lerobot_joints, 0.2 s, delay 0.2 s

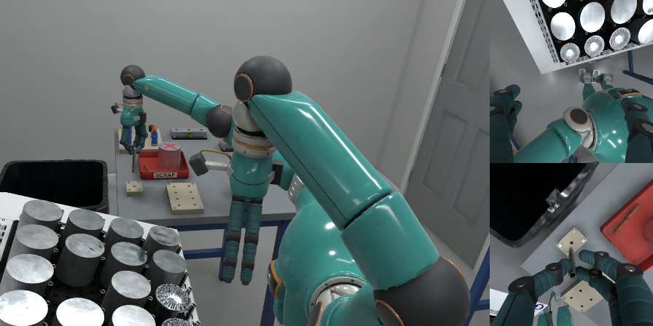R joints 121 66 -77 31 -87 105 -74, 624 -480 1012, -1 0 -100, -40 -92 0, 5, tips 0 -8 145, 12 18 146, -12 10 145. L joints 42 142 33 98 -25 116 -44, 262 264 1245, 0 0 -100, 0 -100 0, 126, tips 0 75 145, 12 -74 147, -12 -74 147. Torso joints 384. Base. Camera 276 811 1630, -1 -90 -43, -99 -5 12
{"right_j1.pos": 121.1, "right_j2.pos": 66.4, "right_j3.pos": -77.0, "right_j4.pos": 31.0, "right_j5.pos": -87.5, "right_j6.pos": 105.2, "right_j7.pos": -74.3, "right_grip.pos": 4, "right_thumb_x.pos": 0.0, "right_thumb_y.pos": -7.7, "right_thumb_z.pos": 144.9, "right_index_x.pos": 11.5, "right_index_y.pos": 17.7, "right_index_z.pos": 146.4, "right_middle_x.pos": -11.5, "right_middle_y.pos": 10.3, "right_middle_z.pos": 144.8, "left_j1.pos": 42.1, "left_j2.pos": 141.9, "left_j3.pos": 32.8, "left_j4.pos": 97.7, "left_j5.pos": -25.4, "left_j6.pos": 115.7, "left_j7.pos": -44.5, "left_grip.pos": 100, "left_thumb_x.pos": 0.0, "left_thumb_y.pos": 75.2, "left_thumb_z.pos": 145.4, "left_index_x.pos": 11.5, "left_index_y.pos": -74.1, "left_index_z.pos": 146.5, "left_middle_x.pos": -11.5, "left_middle_y.pos": -74.1, "left_middle_z.pos": 146.5, "t1.pos": 384.0, "forward.pos": 0.0, "left.pos": 0.0, "turn_left.pos": 0.0}

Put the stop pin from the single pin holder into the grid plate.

{"right_j1.pos": 128.0, "right_j2.pos": 57.3, "right_j3.pos": -79.3, "right_j4.pos": 11.5, "right_j5.pos": -91.8, "right_j6.pos": 109.0, "right_j7.pos": -84.4, "right_grip.pos": 0, "right_thumb_x.pos": 0.0, "right_thumb_y.pos": 2.0, "right_thumb_z.pos": 140.1, "right_index_x.pos": 11.5, "right_index_y.pos": 17.5, "right_index_z.pos": 145.6, "right_middle_x.pos": -11.5, "right_middle_y.pos": -0.9, "right_middle_z.pos": 140.0, "left_j1.pos": 42.1, "left_j2.pos": 141.7, "left_j3.pos": 32.7, "left_j4.pos": 98.1, "left_j5.pos": -25.4, "left_j6.pos": 115.5, "left_j7.pos": -44.4, "left_grip.pos": 100, "left_thumb_x.pos": 0.0, "left_thumb_y.pos": 75.2, "left_thumb_z.pos": 145.4, "left_index_x.pos": 11.5, "left_index_y.pos": -74.1, "left_index_z.pos": 146.5, "left_middle_x.pos": -11.5, "left_middle_y.pos": -74.1, "left_middle_z.pos": 146.5, "t1.pos": 385.2, "forward.pos": 0.0, "left.pos": 0.0, "turn_left.pos": 0.0}
